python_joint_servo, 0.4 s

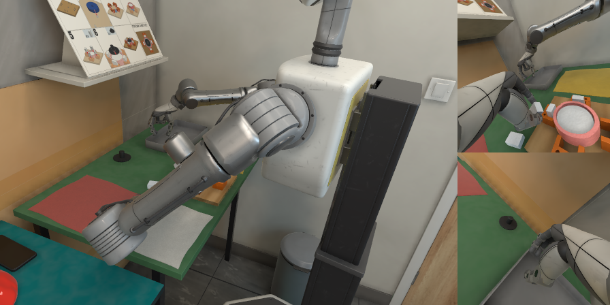R joints 46 48 -53 89 51 -51 25, 744 -248 88, 0 1 -100, 91 41 0, 40, tips 14 23 134, 26 79 135, 6 79 135, -11 43 72. L joints 35 35 -72 124 1 -52 72, 490 -68 117, 9 -43 -90, -80 50 -32, 11, tips 15 -31 134, 17 -68 135, 7 -47 72, -11 -45 64. Torso joints 760. Base. Camera -118 771 696, 40 -79 -46, -86 -50 10
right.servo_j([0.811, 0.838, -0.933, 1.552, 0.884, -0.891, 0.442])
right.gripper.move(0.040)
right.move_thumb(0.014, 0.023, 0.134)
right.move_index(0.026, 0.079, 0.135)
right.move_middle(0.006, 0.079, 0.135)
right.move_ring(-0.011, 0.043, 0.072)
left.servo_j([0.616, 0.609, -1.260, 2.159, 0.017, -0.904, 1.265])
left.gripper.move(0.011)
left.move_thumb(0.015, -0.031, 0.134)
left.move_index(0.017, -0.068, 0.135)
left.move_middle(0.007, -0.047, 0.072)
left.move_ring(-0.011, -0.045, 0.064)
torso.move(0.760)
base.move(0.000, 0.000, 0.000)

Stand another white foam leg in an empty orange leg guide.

right.servo_j([0.811, 0.838, -0.934, 1.551, 0.884, -0.891, 0.442])
left.servo_j([0.435, 0.557, -1.163, 2.182, -0.075, -0.900, 1.406])
left.gripper.move(0.000)
left.move_thumb(0.015, -0.039, 0.132)
left.move_index(0.018, -0.061, 0.133)
left.move_middle(0.007, -0.048, 0.072)
left.move_ring(-0.011, -0.045, 0.063)
